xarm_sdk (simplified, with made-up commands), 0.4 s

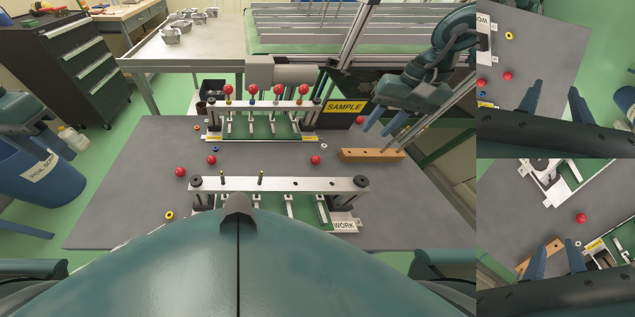R 421 -359 203, -1 0 -100, 42 91 0, 32. L 311 371 232, 0 0 -100, 0 100 0, 45. Base. Head 0 52. Camera 105 0 477, 62 0 -78, 0 -100 0
right.set_servo_cartesian([421.2, -358.7, 203.2, -179.9, -0.6, 155.1])
right.set_gripper_position(248)
left.set_servo_cartesian([310.8, 371.0, 232.4, 179.8, 0.0, 179.9])
left.set_gripper_position(345)
base.move(0.0, 0.0, 0.0)
head.move(0.0, 51.5)

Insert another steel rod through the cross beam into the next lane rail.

right.set_servo_cartesian([464.0, -466.2, 197.8, -180.0, -0.3, 151.8])
left.set_servo_cartesian([310.8, 370.8, 232.4, 179.8, -0.1, 179.9])
base.move(-0.1, 0.0, 0.0)
